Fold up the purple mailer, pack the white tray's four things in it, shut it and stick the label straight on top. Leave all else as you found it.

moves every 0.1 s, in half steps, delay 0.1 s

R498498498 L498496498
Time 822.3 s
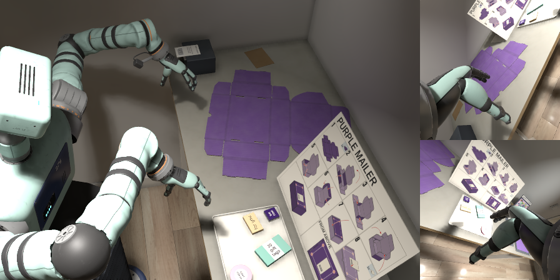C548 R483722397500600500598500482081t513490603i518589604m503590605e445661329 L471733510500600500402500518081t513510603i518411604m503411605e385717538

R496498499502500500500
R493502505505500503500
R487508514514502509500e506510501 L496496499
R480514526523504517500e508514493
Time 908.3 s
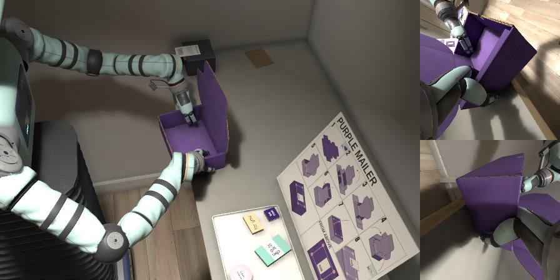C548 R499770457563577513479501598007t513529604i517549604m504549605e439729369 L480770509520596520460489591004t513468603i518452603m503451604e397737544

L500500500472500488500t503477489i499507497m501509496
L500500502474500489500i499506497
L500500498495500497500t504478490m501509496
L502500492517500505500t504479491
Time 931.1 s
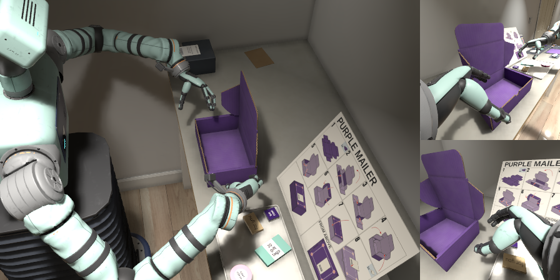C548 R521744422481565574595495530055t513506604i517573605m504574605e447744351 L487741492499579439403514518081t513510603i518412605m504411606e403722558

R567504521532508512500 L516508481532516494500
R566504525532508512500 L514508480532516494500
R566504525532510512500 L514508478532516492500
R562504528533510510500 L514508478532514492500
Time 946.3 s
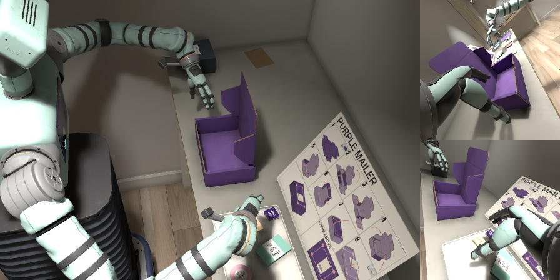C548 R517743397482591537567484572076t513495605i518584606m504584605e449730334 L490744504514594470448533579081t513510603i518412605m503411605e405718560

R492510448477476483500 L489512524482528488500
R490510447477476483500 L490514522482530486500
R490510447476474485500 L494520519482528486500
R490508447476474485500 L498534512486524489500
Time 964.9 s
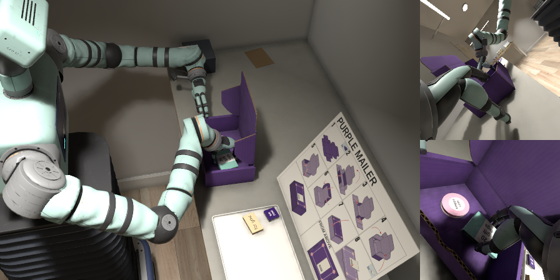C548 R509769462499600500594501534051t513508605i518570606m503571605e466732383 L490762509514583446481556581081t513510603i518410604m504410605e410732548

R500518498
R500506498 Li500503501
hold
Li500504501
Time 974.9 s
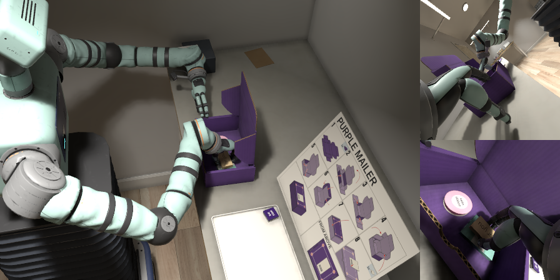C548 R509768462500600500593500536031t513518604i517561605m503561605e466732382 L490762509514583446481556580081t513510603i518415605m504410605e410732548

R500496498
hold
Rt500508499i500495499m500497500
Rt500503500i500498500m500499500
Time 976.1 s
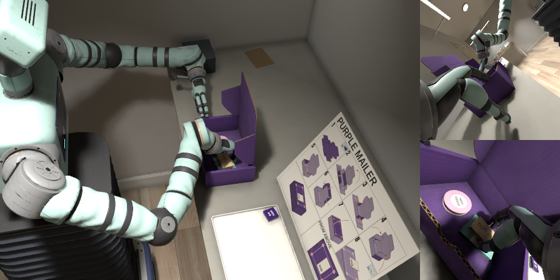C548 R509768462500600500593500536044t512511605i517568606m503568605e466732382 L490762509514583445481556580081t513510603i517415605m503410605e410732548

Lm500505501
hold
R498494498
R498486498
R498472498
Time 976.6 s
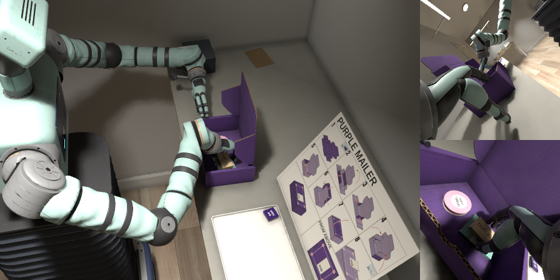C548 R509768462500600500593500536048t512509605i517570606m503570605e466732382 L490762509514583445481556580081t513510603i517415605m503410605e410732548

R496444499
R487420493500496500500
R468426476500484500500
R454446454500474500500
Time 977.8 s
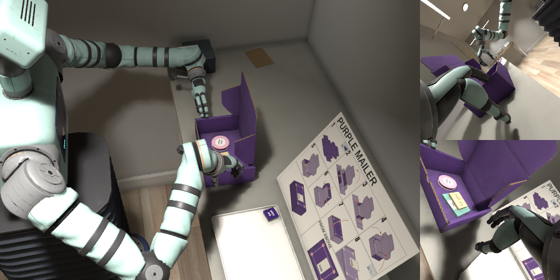C548 R510748429500600500584500554048t512509605i517570606m503570605e464727351 L490762509514583446480556580081t513510603i517415605m503411605e410732548

R595496461500516500500
R595498461498516500500
R586506464498514498500
R574518465500512498500
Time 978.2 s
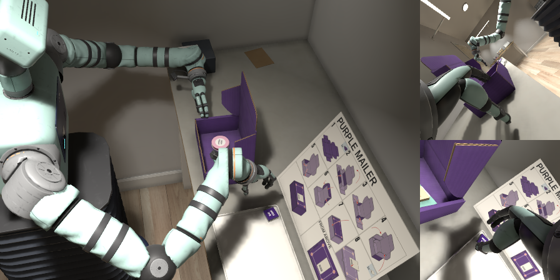C548 R533749420499600500590501543048t512509605i517570606m503570605e468722353 L490762509514583446481556580081t513510603i518415605m504410605e410732548

R553534469500508498500
R529544475
R511532486
hold
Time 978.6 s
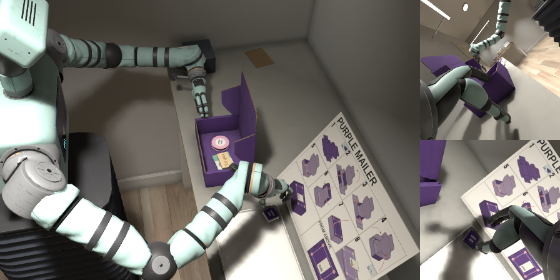C548 R541756415499600500592501540048t512509605i517570606m503570605e468723355 L490762509514583446481556580081t513510603i518415605m504410605e410732548

hold
Lm500504502
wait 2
Lm500505501
hold
R500498502
Lm500505500
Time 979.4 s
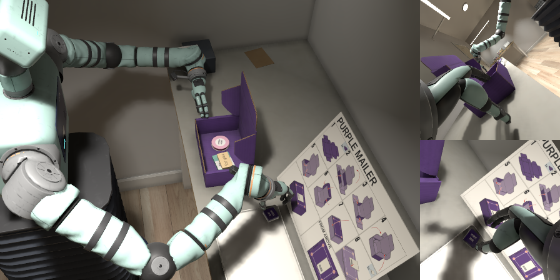C548 R541757415500600500592500540048t512509605i517570606m503570605e467724355 L490762509514583446481556580081t513510603i518415605m504410606e410732548

hold
hold
R496520499
R496544497
R498548498
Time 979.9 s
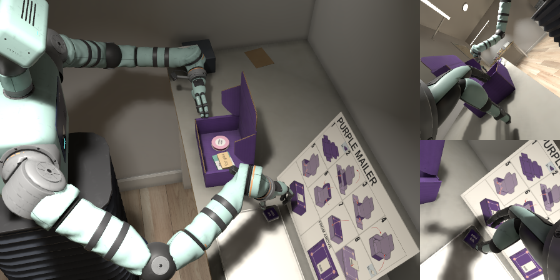C548 R541759415500600500592500540048t512509605i517570606m503570605e467724355 L490762509514583446481556580081t513510603i518415605m504410605e410732548

R498542500500502500500 Lm499504501
R496530499
R494518499
R489506496
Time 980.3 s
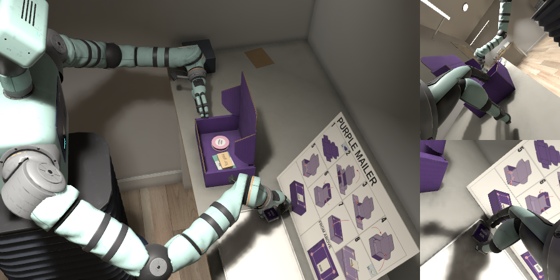C548 R541768415500600500592500539048t512509605i517570606m503570605e465728356 L490762509514583446481556580081t513510603i518415605m503410605e410732548

R481500492
R478498490
R480498490 Lm500505501
R487498495
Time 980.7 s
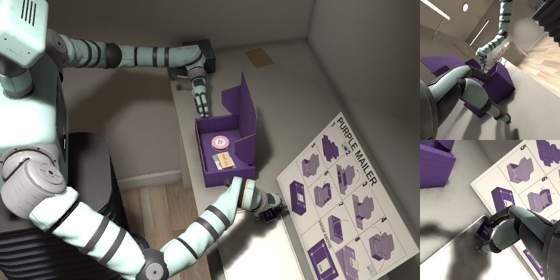C548 R537769413500600500592500539048t512509605i517570606m503570605e462730352 L490762509514583446481556580081t513510603i517415605m503410605e410732548

hold
hold
hold
R502498500
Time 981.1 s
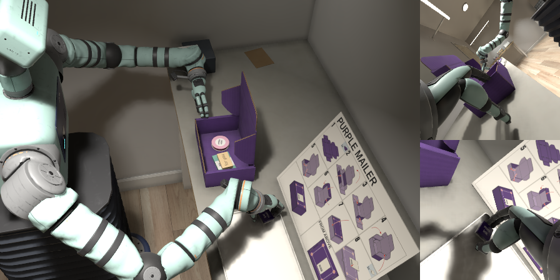C548 R536769413500600500592500539048t512509605i517570606m503570605e462730352 L490762509514583446481556580081t513510603i518415605m503410605e410732548

R506500501
R504506503
R500508502
R500506500
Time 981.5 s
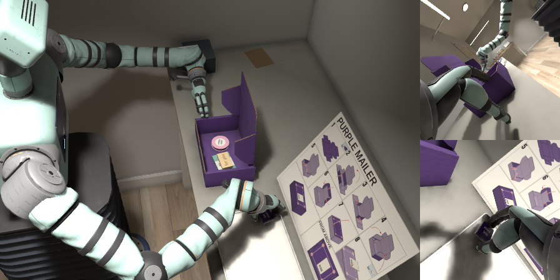C548 R537771413500600500592500539048t512509605i517570606m503570605e462730353 L490762509514583446481556580081t513510603i518415605m503410605e410732548

Lm501504501
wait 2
Rt500507500i500495500m500494500
Rt500511500i500489500m500489500
Rt500506500i500489500
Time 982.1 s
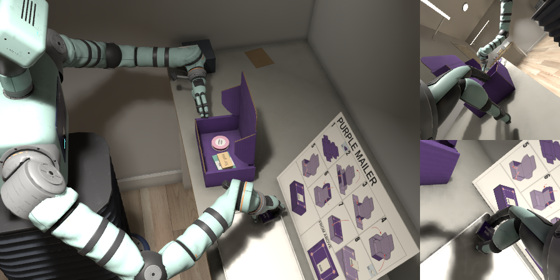C548 R537771413500600500592500539042t512512605i517567606m503567605e462730353 L490762509514583446481556580081t513510603i518415605m504410605e410732548

Rt500505500i500494500m500495500
Rt500501500m501500500
Rt501506499i500497499m500500499
Rt501511498i500494499m500498499 Lm500505501
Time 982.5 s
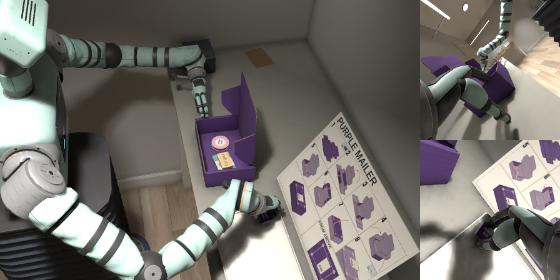C548 R537771413500600500592500539032t512516605i517561606m503561606e462730353 L490762509514583446480556580081t513510603i518415605m504410605e410732548

Rt501512497i500493498m500497499
Ri500492498m500495499
hold
hold
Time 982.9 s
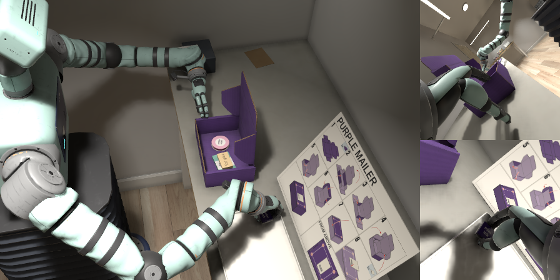C548 R537771413500600500592500539030t513518604i518560605m503561605e462730353 L490762509514583446481556580081t513510603i518415605m504410605e410732548

R498476500t501511498
R498452502
R495428507
R487410514500498500500
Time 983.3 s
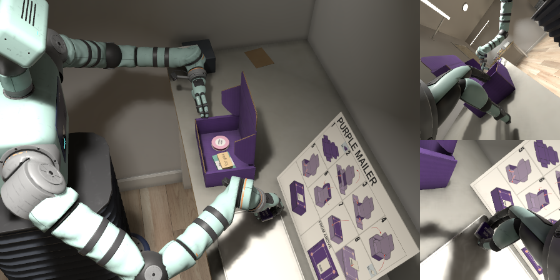C548 R537766413500600500592500539030t513518604i518560605m503560605e463729352 L490762509514583446481556580081t513510603i518415605m504410605e410732548

R465416524500494500500
R443434534500490500500
R423464540500488502500 Lm499505501
R410488546500484502500
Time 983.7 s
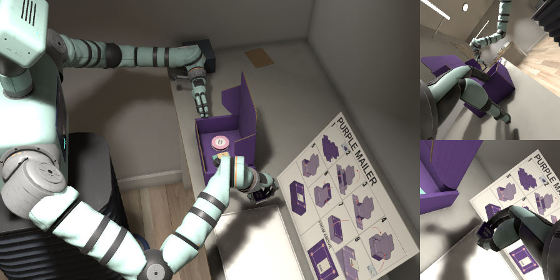C548 R529750418501600500590499543030t513518604i518560605m503560605e465724350 L490762509514583446481556580081t513510603i518415605m504410605e410732548

R405498547500482502500
R405500547500484502500
R409500552500484502500
R417502559502484502500
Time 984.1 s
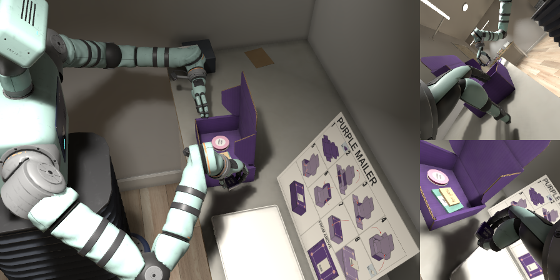C548 R510748428501600500585500553030t513518604i518560605m503560605e463727350 L490762509514583446481556580081t513510603i517415605m503410605e410732548

R445502577502488502500
R472500594
R493500602500498500500 Lm500504501
R500500604
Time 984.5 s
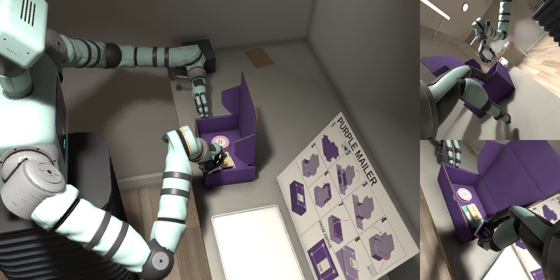C548 R497749444500600500580500560030t513518604i518560605m503560605e466729362 L490762509514583446481556581081t513510603i517415605m503410605e410732548

R502498604
R505500603
R512506598
R520516589 Lm500505501
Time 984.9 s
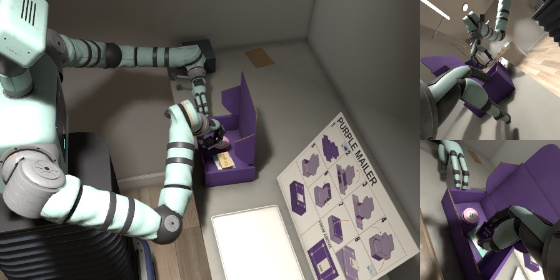C548 R498749467500600499580501560030t513518604i518560605m503560605e469727383 L490762509514583446481556580081t513510603i518415605m503410605e410732548

R536538568
R547558542
R533564517
R514558503
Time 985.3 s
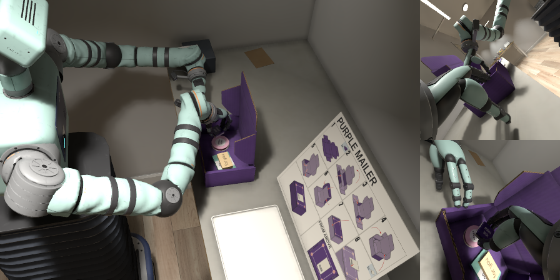C548 R504758483499600499580501560030t513518604i518560605m503560605e468724398 L490762509514583445481556580081t513510603i518415605m503410605e410732548

R503542496 Lm500505501
R501526496
R500510498
hold
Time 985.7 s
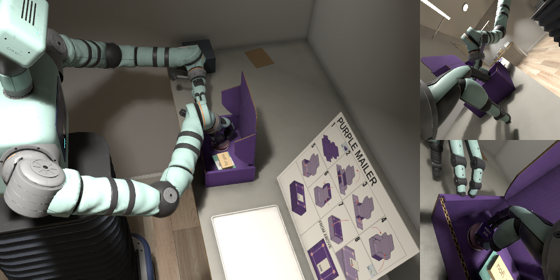C548 R506768484500600500580500560030t513518604i518560605m503560605e466727398 L490762509514583446481556580081t513510603i518415605m503410605e410732548

hold
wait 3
R501498496
hold
hold
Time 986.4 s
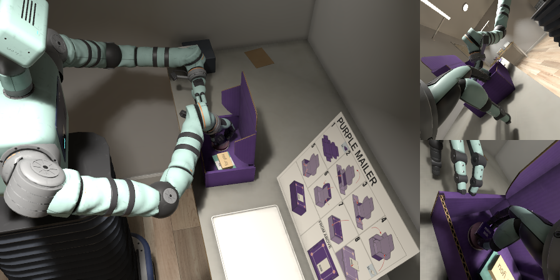C548 R506768483500600500580500560030t513518604i518560605m503560605e466728398 L490762509514583445481556580081t513510603i518415605m503410605e410732548

hold
Rt500506499i500496499m500498499
R500494498t501500500i500499500m500499500
R500488498t500499500i500501500m500501500
R498476498t500499500i500502500m500502500
R496452497t500498500i500503500m500503500
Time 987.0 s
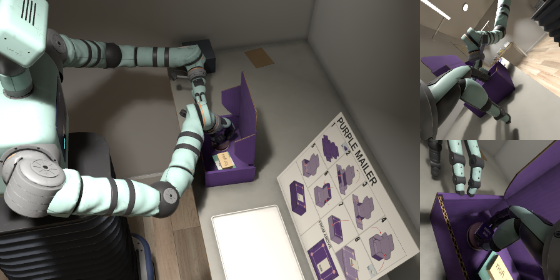C548 R506767483500600500580500560032t513516604i518561605m503561605e466727398 L490762509514583445481556580081t513510603i518415605m503410605e410732548

R497428495500502498500t500497500i500503500m500503500
R496410489503508493500t500494500i500506500m500506500e518476493
R499398482507516487500e523468484
R503394474508520481500t500497500i500504500m500504500e523470484
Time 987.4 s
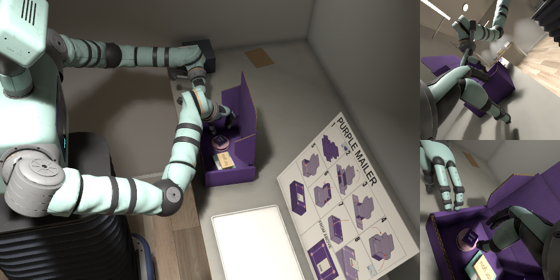C548 R506750482504600502582495557041t513512604i518566605m503566605e469724397 L490762509514583445481556580081t513510603i518415605m503410605e410732548

R504396470508524477500e516478489
R504398470509526475500 Lm501505501
R506396471509526475500
R506396471509526475500e509476508
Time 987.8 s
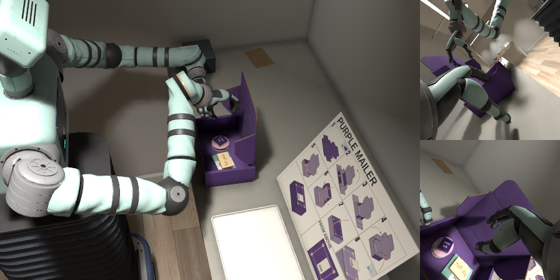C548 R508725475524597507589475538045t513510604i518568605m503568605e473718395 L490762509514583445481556580081t513510603i518415605m504410605e410733548

R506398471509526475500e513468509
R510400469508526477500e510468512 Lm500505501
R519406465507524483500e508472514
R542436463504518503500e509470506
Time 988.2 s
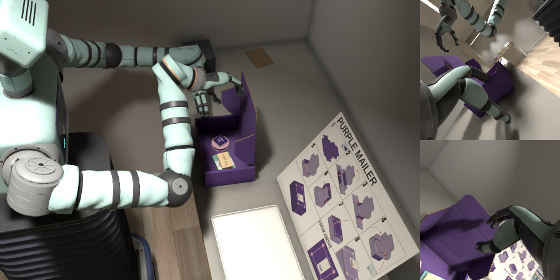C548 R511703469541591507589459519045t513510604i518568605m503568605e475711397 L490762509514583446481556580081t513510603i518415605m504410605e410732548

R562468461498510522500e513466494
R571490461496504532500
R564502463496500532500
R539502479498500520500
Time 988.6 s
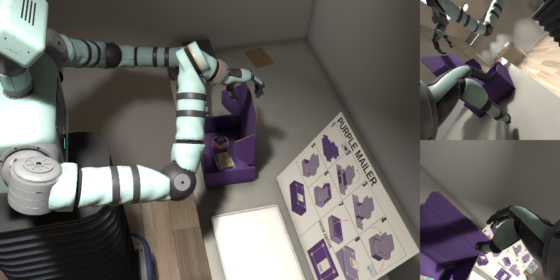C548 R525700461521598504596479515045t513510604i518568605m503568605e478704396 L490762509514583446481556580081t513510603i518415605m504410605e410732548

hold
R498496498500500500500
hold
R498498498
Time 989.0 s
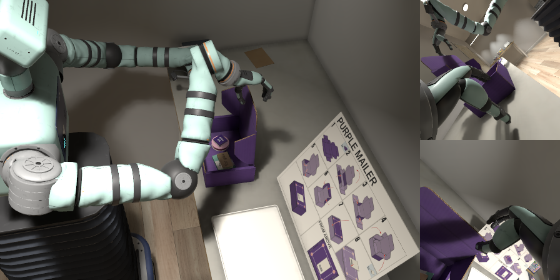C548 R526700460518598503597482515045t513510604i518568605m503568605e478703396 L490762509514583445481556580081t513510603i518415605m504410605e410732548

R500504498t500506500i500495500m500495500
R500516498
R500526498t500506500i500495500m500495500
R500528498t500504500i500495500m500495500
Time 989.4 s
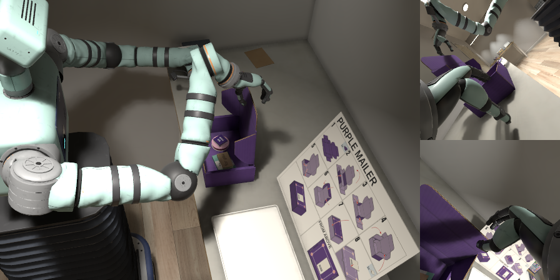C548 R527703460518598503597481515037t513515604i518564605m503564605e478704395 L490762509514583445481556580081t513510603i518415605m504410605e410732548

R500522498t500504500i500495500m500495500
Rt500504500i500495500m500495500
R498500498t500504500i500495500m500495500
Rt500504500i500495500m500495500
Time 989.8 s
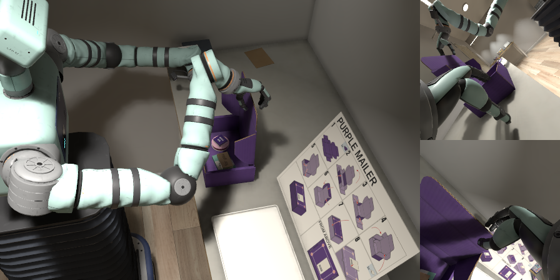C548 R527707460518598503597481515026t513520604i518558605m503558605e478707394 L490762509514583445481556580081t513510603i518415605m504410605e410732548

Rt500504500i500495500m500495500
Rt500504500i500495500m500495500
Rt500504500i500495500m500495500
Rt500504500i500495500m500495500
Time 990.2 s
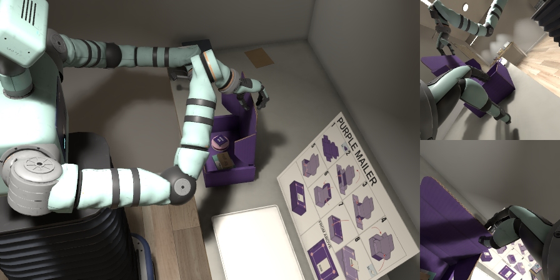C548 R527707460518598503597481515017t513523605i518553605m503552605e478707394 L490762509514583445481556580081t513510603i518415605m504410605e410732548

Rt499505500i500495500m500495500
Rt499505500i500494500m500495500
Rt500505500i500494500m500495500
Rt500505500i500494500m500495500
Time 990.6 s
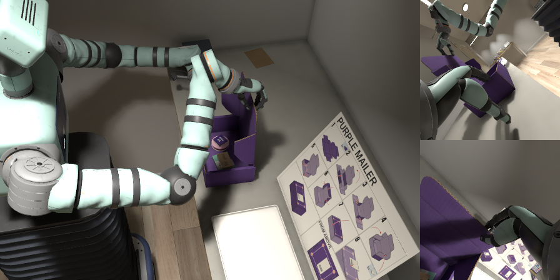C548 R527707460518598503597481515004t513529605i518546606m503546605e478707394 L490762509514583445481556580081t513510603i518415605m504410605e410732548

Rt500505500m500496500
Rt500502499i500498499m500499499 Lm499506501
Rt501512495i499491496m501496497
Rt503524489i498484492m501492495
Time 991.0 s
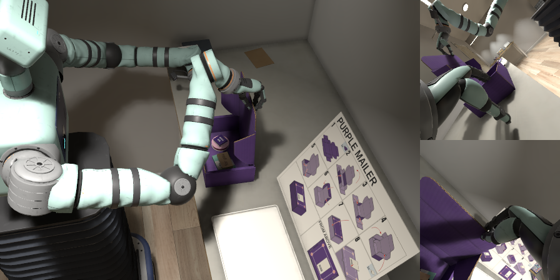C548 R527707460518598503597481515000t513531605i518543606m503544606e478707394 L490762509514583445481556580081t513510603i518415605m503410605e410732548

Rt504532482i497479488m501489494
R494498497500500492500t504530483
R487500495502500480500i497479488
R479500494506500471500
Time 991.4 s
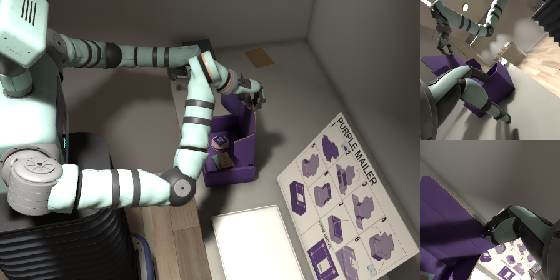C548 R526707460523597503596477515000t513534604i518543605m503543605e477707394 L490762509514583445481556580081t513510603i518415605m503410605e410732548

R477502494506500467500t504529484
R479504494504500466500
R480508496504500466500e498518469
R482512497504500466500e498516467 Lm500506501
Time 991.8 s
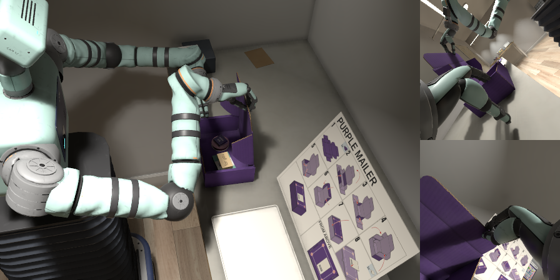C548 R522707459546588507587453514000t513534604i518543605m503543605e476714388 L490762509514583445481556580081t513510603i517415605m503410605e410732548

R483514495506500467500e493518470
R485518495506500467500e493518470
R487524495504500466500t504527485i497477488m501488493e493516472
R489530496504500468500e492516476 Li501511502
